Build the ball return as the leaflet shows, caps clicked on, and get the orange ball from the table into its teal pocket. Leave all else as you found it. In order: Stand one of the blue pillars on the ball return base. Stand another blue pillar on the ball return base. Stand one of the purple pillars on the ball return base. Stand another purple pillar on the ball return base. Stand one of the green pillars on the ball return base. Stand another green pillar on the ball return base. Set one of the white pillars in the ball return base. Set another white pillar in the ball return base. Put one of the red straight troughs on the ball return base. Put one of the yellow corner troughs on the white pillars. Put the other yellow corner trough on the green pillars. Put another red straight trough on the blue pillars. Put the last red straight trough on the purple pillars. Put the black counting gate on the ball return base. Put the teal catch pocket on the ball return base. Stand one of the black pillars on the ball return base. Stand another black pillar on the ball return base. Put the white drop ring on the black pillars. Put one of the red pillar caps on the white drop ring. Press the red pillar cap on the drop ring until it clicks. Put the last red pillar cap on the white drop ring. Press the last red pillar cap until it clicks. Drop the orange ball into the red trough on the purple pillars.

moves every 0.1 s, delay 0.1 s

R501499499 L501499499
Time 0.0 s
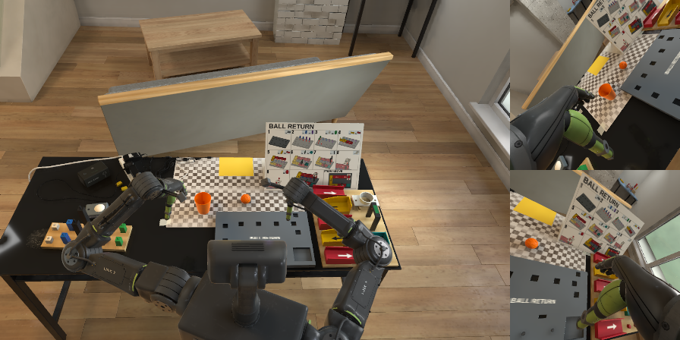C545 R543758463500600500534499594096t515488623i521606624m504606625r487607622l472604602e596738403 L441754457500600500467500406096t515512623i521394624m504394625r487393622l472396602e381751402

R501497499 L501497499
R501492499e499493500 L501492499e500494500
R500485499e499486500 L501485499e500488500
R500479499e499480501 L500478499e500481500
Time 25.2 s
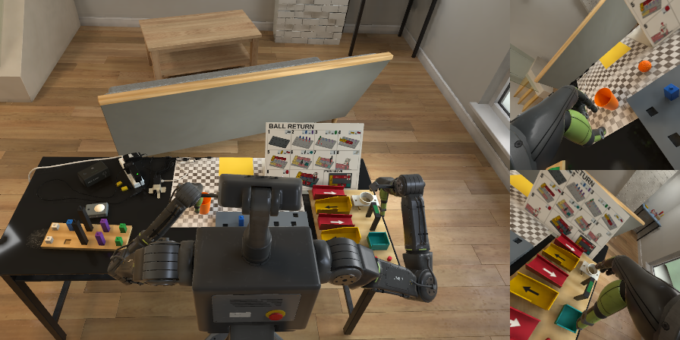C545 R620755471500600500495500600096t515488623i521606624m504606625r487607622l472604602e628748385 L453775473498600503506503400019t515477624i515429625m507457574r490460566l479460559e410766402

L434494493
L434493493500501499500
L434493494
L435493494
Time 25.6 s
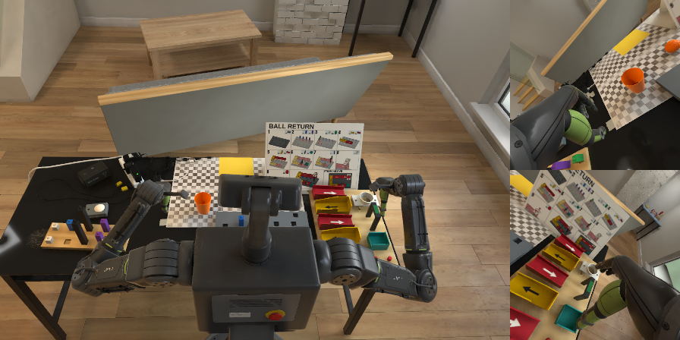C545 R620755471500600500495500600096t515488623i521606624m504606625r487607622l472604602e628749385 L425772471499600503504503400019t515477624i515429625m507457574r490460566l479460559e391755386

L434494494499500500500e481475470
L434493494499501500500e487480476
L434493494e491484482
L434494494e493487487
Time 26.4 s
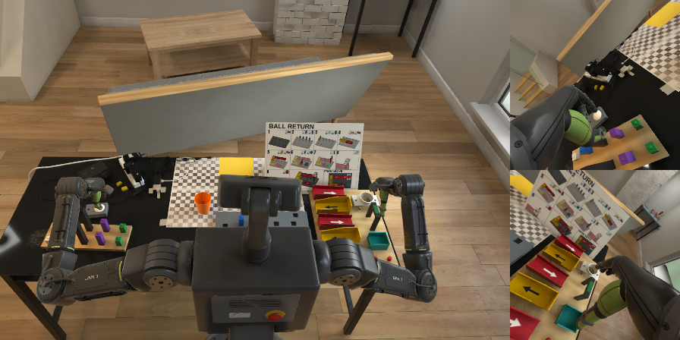C545 R620755471500600500495500600096t515488623i521606624m504606625r487607622l472604602e628749385 L368767467500600501502501400019t515477624i515429625m507457574r490460566l479460559e379739370

L438497493
L444503494
L457511496
L471518497
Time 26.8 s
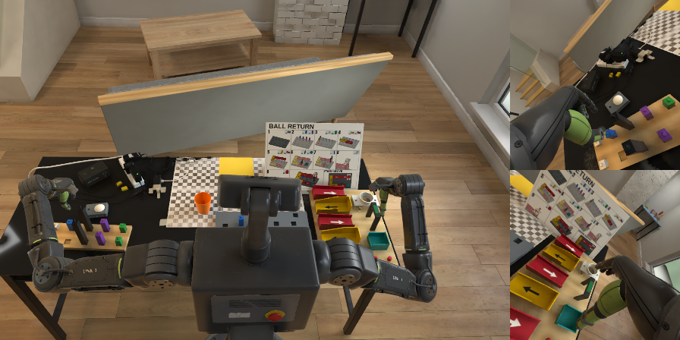C545 R620755471500600500495500600096t515488623i521606624m504606625r487607622l472604602e628749385 L343767465500600501501501400019t515477624i515429625m507457574r490460566l479460559e377733376

L482524498499501501500
L489526499
L494527499
L498528499
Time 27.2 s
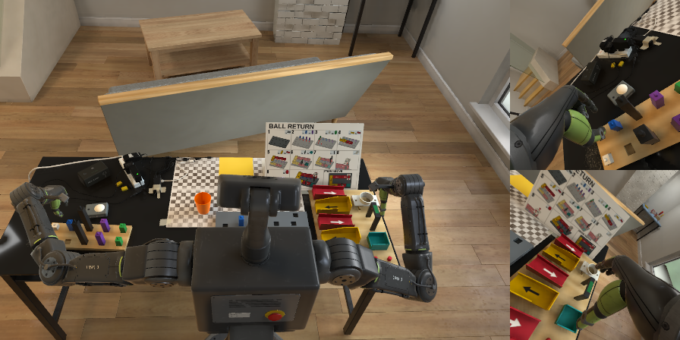C545 R620755471500600500495500600096t515488623i521606624m504606625r487607622l472604602e628749385 L335778464500600500500500400019t515477624i515429625m507457574r490460566l479460559e378734382

L500526499
L501522500
L500513500
hold
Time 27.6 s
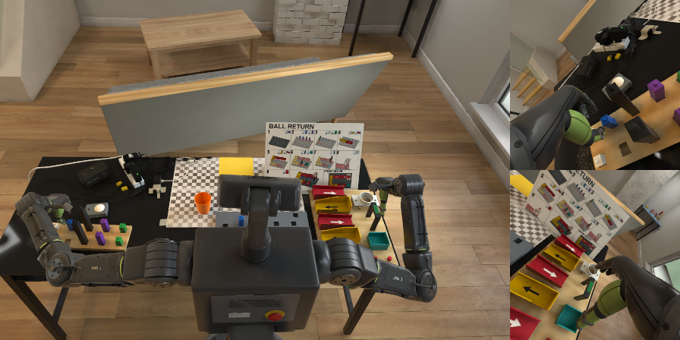C545 R620755471500600500495500600096t515488623i521606624m504606625r487607622l472604602e628749385 L335789464500600500500500400019t515477624i515429625m507457574r490460566l479460559e381739383

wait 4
L501499500
hold
hold
L502508500500499500500
L502518501
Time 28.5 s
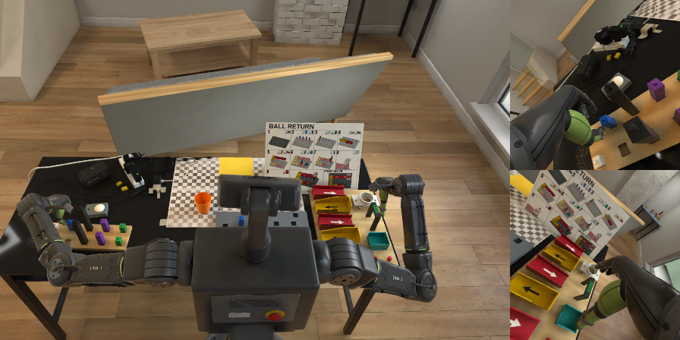C545 R620755471500600500495500600096t515488623i521606624m504606625r487607622l472604602e628749385 L335789464500600500500500400019t515477624i515429625m507457574r490460566l479460559e381740384

L502522501
L501518501t499496500i500505500
L500510500
L500503499t500496500i500506500
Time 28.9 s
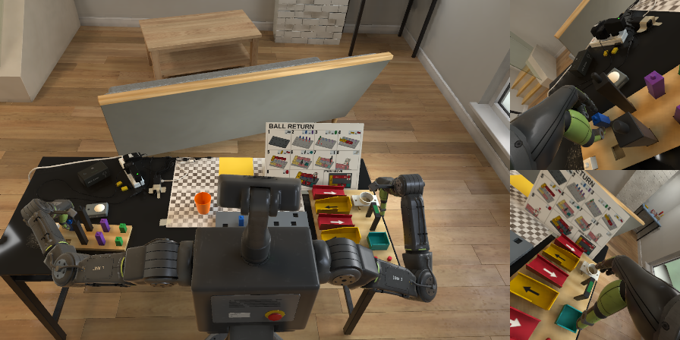C545 R620755471500600500495500600096t515488623i521606624m504606625r487607622l472604602e628749385 L336797465500600500501500400018t515476624i515430625m507457574r490460566l479460559e383743385

Lt500497500i500506500
Lt500497500i500506500
Lt500497500i501506500
Lt500496500i501506500
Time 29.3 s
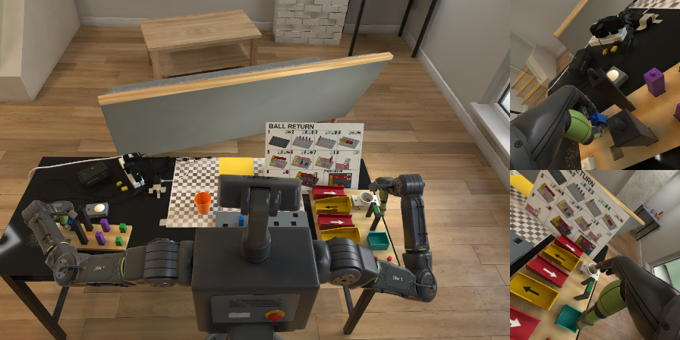C545 R620755471500600500495500600096t515488623i521606624m504606625r487607622l472604602e628749385 L336798465500600500501500400009t515472624i515437626m507457574r490460566l479460559e383743386

Lt501498500i501504499
Lt501492498i501509497m500500498r500500498l500500499
Lt501487496i502514495m500500497r500500497l500500497
L501498500t501486496i502513495m500500497
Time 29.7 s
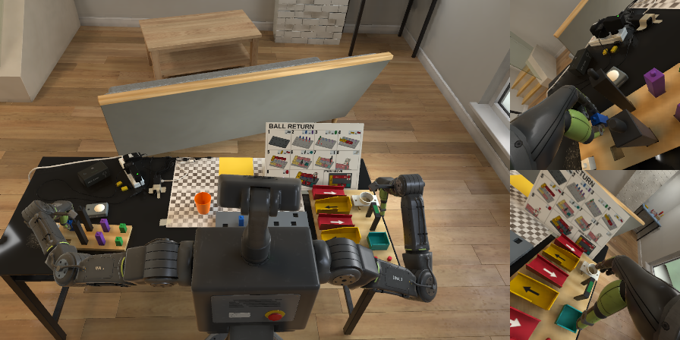C545 R620755471500600500495500600096t515488623i521606624m504606625r487607622l472604602e628749385 L336798465500600500501500400008t515471625i516440626m507457574r490460566l479460559e383743386

L501491500t501485496i503515495m500500497r500500497
L500482499m500500497r500500497l501499498
L500471499m500500497l501499498
L501461500m500500497r500500497l500499498
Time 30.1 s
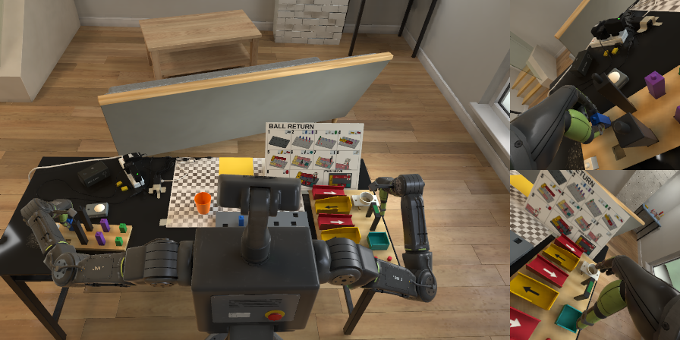C545 R620755471500600500495500600096t515488623i521606624m504606625r487607622l472604602e628749385 L336795465500600500501500400007t515470624i517440626m507457570r491460562l479460556e382742385

L501448500
L503440500m500500497r499500497l500500498
L512438501
L524443502500500499500m500500497r500499498l500499498e491476487
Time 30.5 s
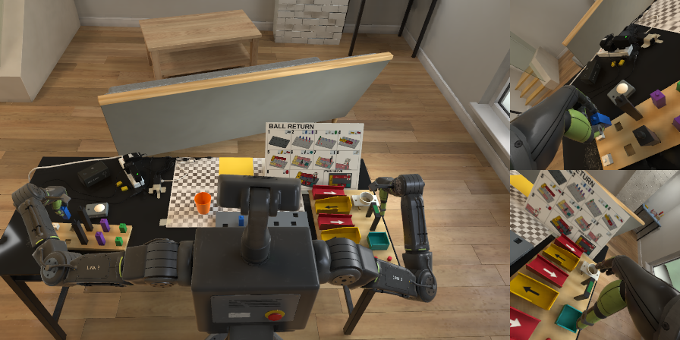C545 R620755471500600500495500600096t515488623i521606624m504606625r487607622l472604602e628749385 L336774465499600500501500400007t515470624i517440626m507456566r490460559l479459553e378734382

L541461503e495487482
L556481504e500503482
L565497505t502485496m500499499r499499499l500500499
L567504506500499499500
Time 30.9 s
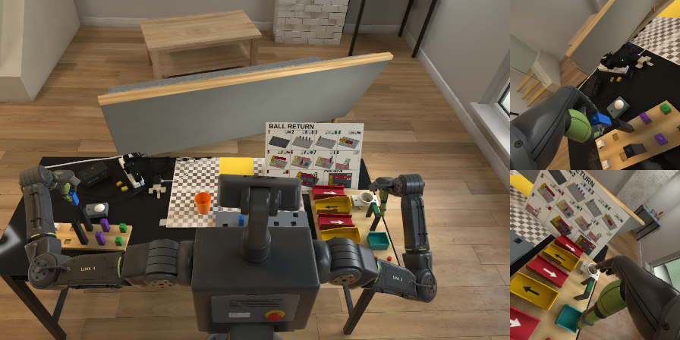C545 R620755471500600500495500600096t515488623i521606624m504606625r487607622l472604602e628749385 L352757466499600500501500400007t515470624i517440626m507456564r491459557l478458552e376729375

L566506506
L565506506r500498499
L566506505
L565506505
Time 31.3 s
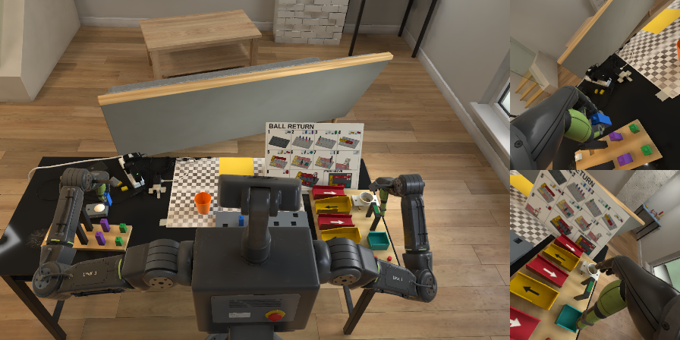C545 R620755471500600500495500600096t515488623i521606624m504606625r487607622l472604602e628749385 L380760468499600500502500400007t515470624i517440626m507455563r490458556l478458551e378735372

L565506505
L565506506500499499500
L565506506
L564505506e521529537
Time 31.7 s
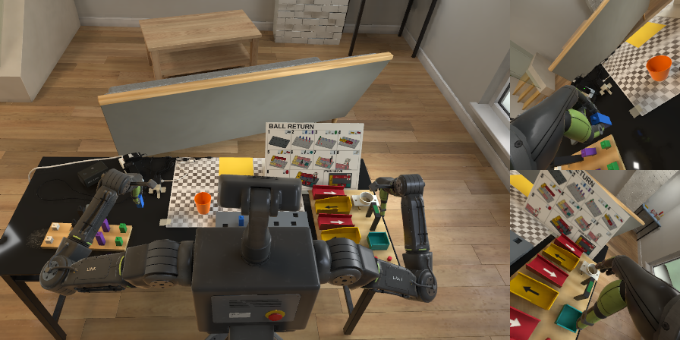C545 R620755471500600500495500600096t515488623i521606624m504606625r487607622l472604602e628749385 L408762470499600500503500400007t515470624i517440626m507455563r490457555l478458551e380738380

L564505505t503485496i501515495
L565506505
L565506506500499499500
L564505506
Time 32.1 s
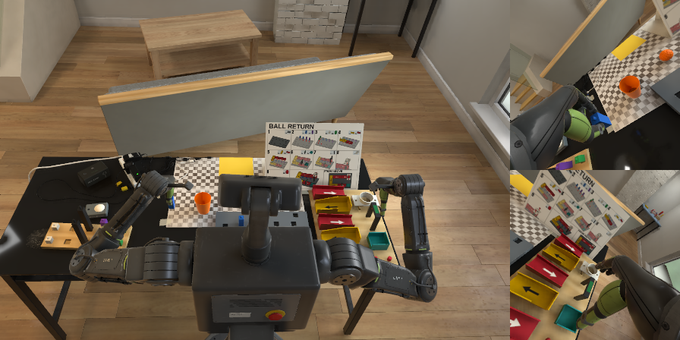C545 R620755471500600500495500600096t515488623i521606624m504606625r487607622l472604602e628748385 L436765472499600500504500400007t516470624i515440626m507455563r490457555l478458551e391750396

L564505505
L564506505
L564506505
L563506505501499500500
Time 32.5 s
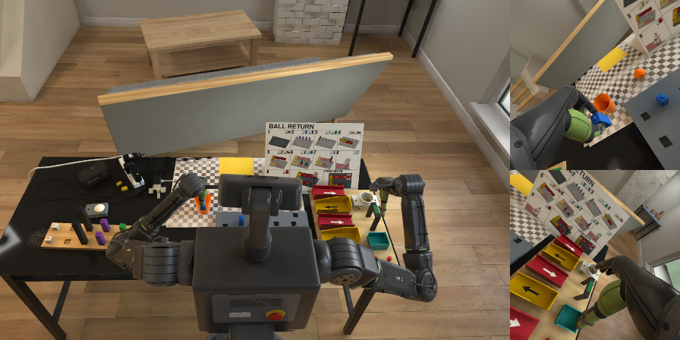C545 R620755471500600500495500600096t515488623i521606624m504606625r487607622l472604602e628748385 L464768474500600500505500400007t517469624i515440626m507455563r490457555l478458551e410759413

L564505505
L563506505e551500525
L562510505500500500500e541488527
L559516504t500486496e531479528
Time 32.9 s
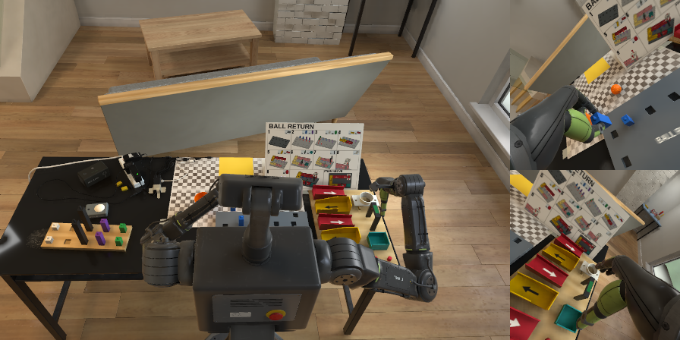C545 R620755471500600500495500600096t515488623i521606624m504606625r487607622l472604602e628749385 L492771476499600500506500400007t517469624i515440626m507455563r490457555l478458551e433762425

L547528503e523485518
L532538502500499499500e518501503
L517536500e511509494
L506529499
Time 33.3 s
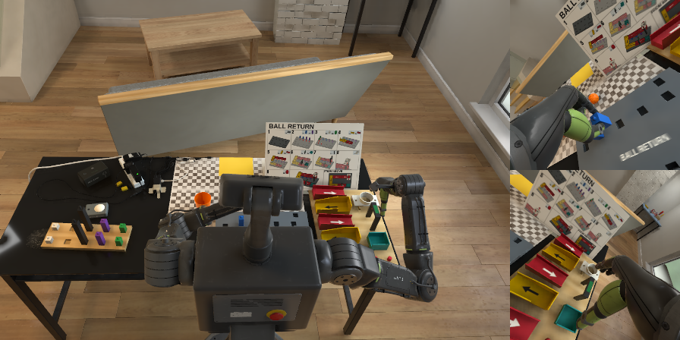C545 R620755471500600500495500600096t515488623i521606624m504606625r487607622l472604602e628749385 L513782478498600500506500400007t516469624i515440626m507455563r490457555l478458551e444757432

L500518499
L499510499
hold
hold
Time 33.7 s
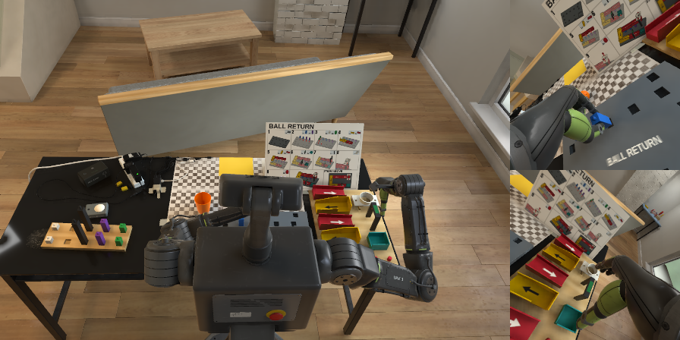C545 R620755471500600500495500600096t515488623i521606624m504606625r487607622l472604602e628748385 L516791478499600500507500400007t516469624i515440626m507455563r490457555l478458551e445760429

hold
hold
L498499499
L497499499
hold
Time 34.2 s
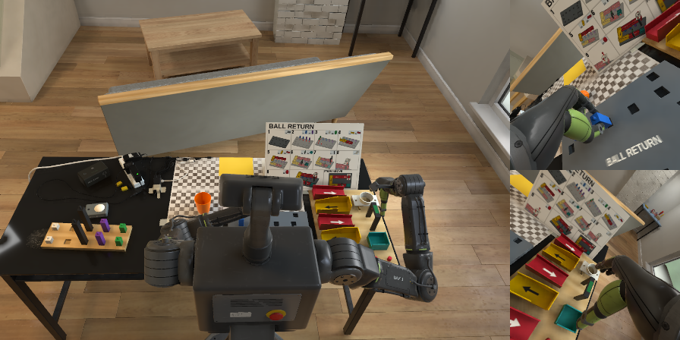C545 R620755471500600500495500600096t515488623i521606624m504606625r487607622l472604602e628748385 L515791478499600500507500400007t516469624i515440626m507455563r490457555l478458551e445760429

hold
hold
L499501500499502500500
L499503501498503501500
L499503501
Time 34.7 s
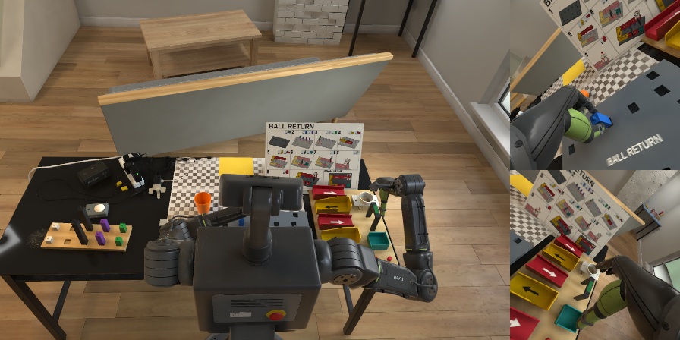C545 R620755471500600500495500600096t515488623i521606624m504606625r487607622l472604602e628748385 L515792478499600499505499400007t516469624i515440626m507455563r490457555l478458551e445760429

L500503500500501500500
L499503499
L498502499
L499502499
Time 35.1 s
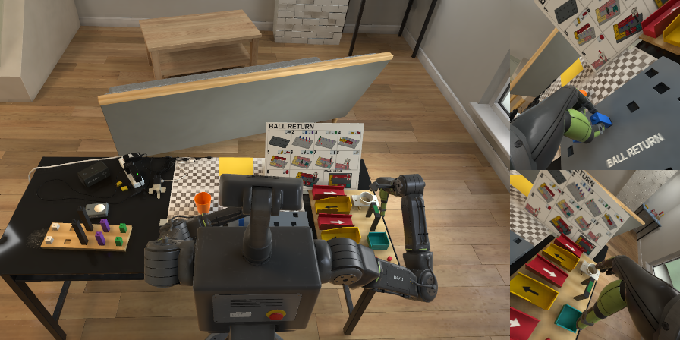C545 R620755471500600500495500600096t515488623i521606624m504606625r487607622l472604602e628748385 L515794478498600499503499400007t516469624i515440626m507455563r490457555l478458551e444760429

L500502499t500486496i503516494
L500503499
L499502499
L499501499
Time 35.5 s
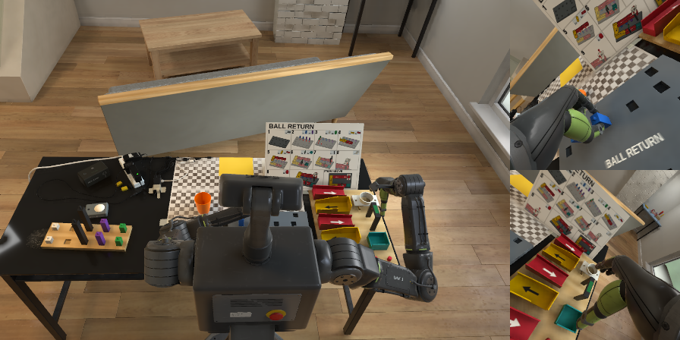C545 R620755471500600500495500600096t515488623i521606624m504606625r487607622l472604602e628748385 L515795478498600499503499400007t515470624i516440626m507455563r490457555l478458551e444760429

hold
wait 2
L499503500499498500500
L499507500499497501500t500489497i502512496
Lt500496499i500504499
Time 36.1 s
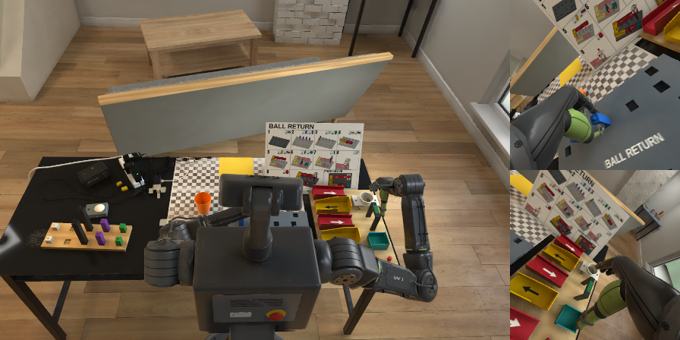C545 R620755471500600500495500600096t515488623i521606624m504606625r487607622l472604602e628748385 L515796478498600498505498400007t515470624i516440626m507455563r490457555l478458551e445761428

Lt500501500i500499500
L499500499t500503500i499497500
Lt501505500i500495500
Lt500509500i499489499m500499503r500502504l500501504
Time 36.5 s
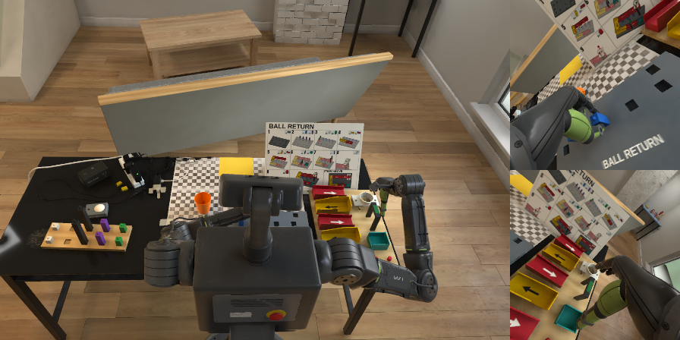C545 R620755471500600500495500600096t515488623i521606624m504606625r487607622l472604602e628748385 L515797478497600498506498400009t515471624i516438626m507455563r490457555l478458551e446761428

Lt500506500i500491499m500501504l500501503
Lt500502500i500495500m499501509r500502507l501502506
Lt500499500m499501508l500500503
Lr500500502l500500503
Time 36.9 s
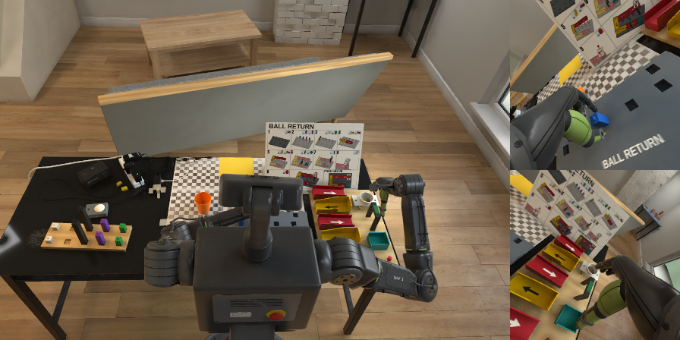C545 R620755471500600500495500600096t515488623i521606624m504606625r487607622l472604602e628748385 L515798478497600497506498400021t515478624i515428625m507456568r490459560l478460554e445761428

L499497499r500500502l500500502
L499487500m500500502r500500502
L498475500500499500500r500501503
L493467497500498500500r500500502l501500501
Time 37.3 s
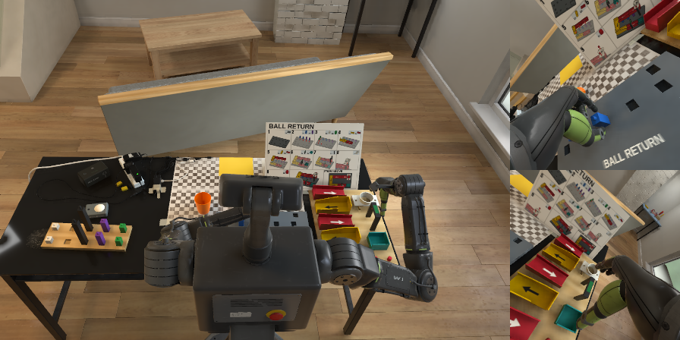C545 R620755471500600500495500600096t515488623i521606624m504606625r487607622l472604602e628748385 L515796478497600498506498400020t515477624i516428626m506457573r490459564l478460558e445761429

L484466495500495500500e492490507
L464476492500490500500r500500501e479496500
L447489488500485500500l500501501e467503490
L438497486500482500500e462506483
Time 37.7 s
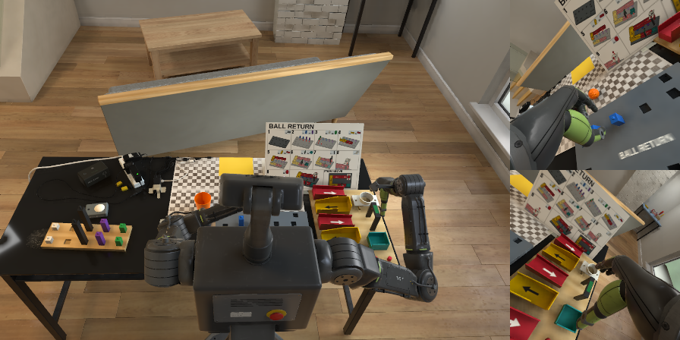C545 R620755471500600500495500600096t515488623i521606624m504606625r487607622l472604602e628748385 L507783477498600498514498401020t515477624i516428626m506457574r490459566l479460559e441758431

L437497486500481500500e461505480
L436498485500481500500e461503479
L437498485500481500500e455492482
L437498485500481500500e450478486
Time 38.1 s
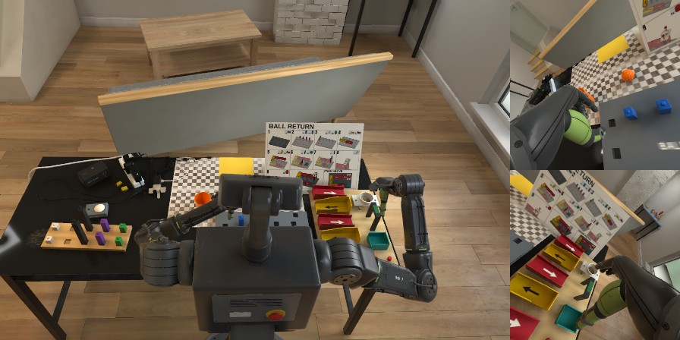C545 R620755471500600500495500600096t515488623i521606624m504606625r487607622l472604602e628749385 L481782472499600498540499408020t515477624i516428626m506457574r490460566l478461560e424760423

L437498486500481500500e450474483
L436498486499481500500e456479476
L437497486499482500500e462484471
L437498485500482501500e465485467
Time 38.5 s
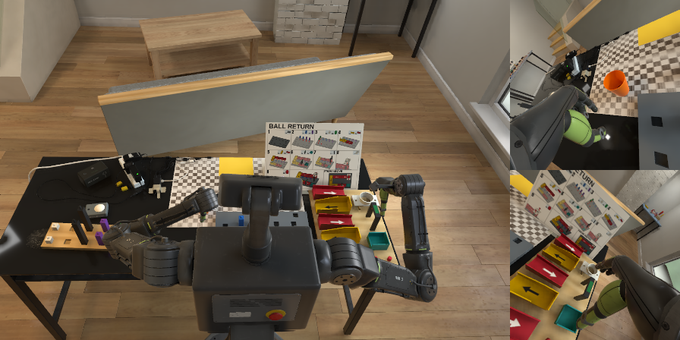C545 R620755471500600500495500600096t515488623i521606624m504606625r487607622l472604602e628748385 L454781466500600498564499423020t515477624i516428626m506457574r490460566l478461560e403751415

L437498485500481501500e467483466
L437497486500481500500e470479465
L438497486500482500500e473476465
L438497486500482501500e475473466
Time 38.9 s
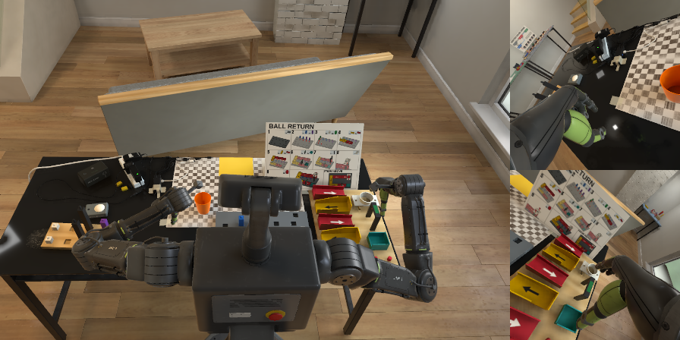C545 R620755471500600500495500600096t515488623i521606624m504606625r487607622l472604602e628749385 L427780461501600499583499444020t515477624i516428626m506457574r490460566l478461560e388743400

L438498486500481501500
L438497486500481500500
L438497486501482500500
L438497486501482501500
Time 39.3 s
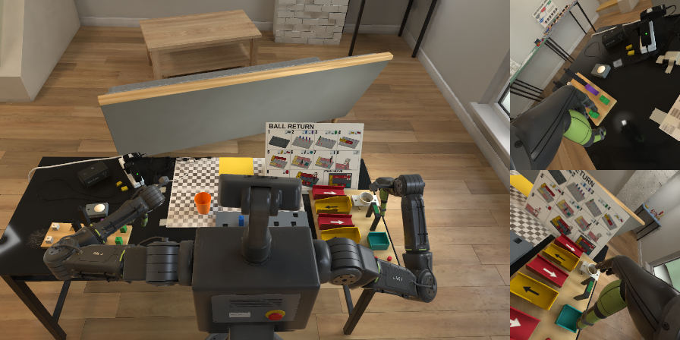C545 R620755471500600500495500600096t515488623i521606624m504606625r487607622l472604602e628748385 L400780456501600499595499468020t515477624i516428626m506457574r490460566l478461560e378731386

L441498487500482501500
L450501489500485501500
L461506491500489501500
L476513494500493500500
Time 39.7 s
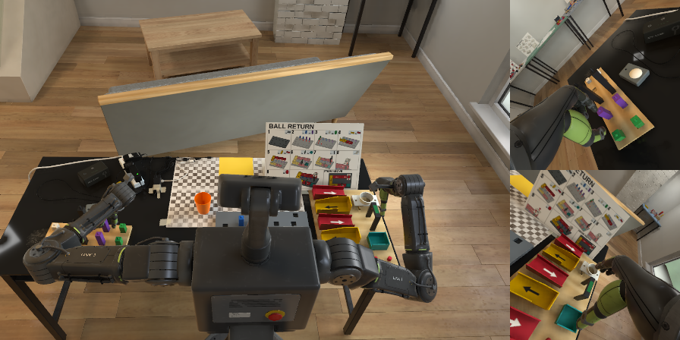C545 R620755471500600500495500600096t515488623i521606624m504606625r487607622l472604602e628748385 L375780451500600500600500493020t515477624i516428626m506457574r490460566l478461560e374720378

L489517497500496500500
L497512499
hold
L500499500
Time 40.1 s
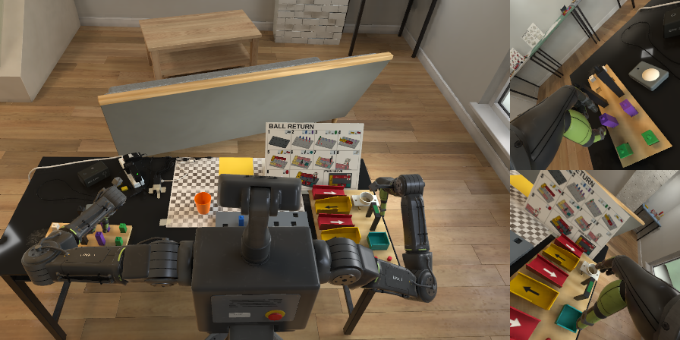C545 R620755471500600500495500600096t515488623i521606624m504606625r487607622l472604602e628748385 L368785449501600500600499500020t515477624i516428626m506457574r490460566l478461560e374720377

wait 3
L501499500
L502499500
hold
hold
